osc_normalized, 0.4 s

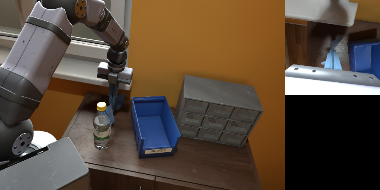R 286 -393 119, 4 5 -100, -71 -70 -6, 2. Camera -328 -14 738, 59 -52 -62, -59 -80 10

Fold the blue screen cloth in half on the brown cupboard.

[0.050, 0.041, 0.028, -0.300, 0.557, -0.007, 0.99]
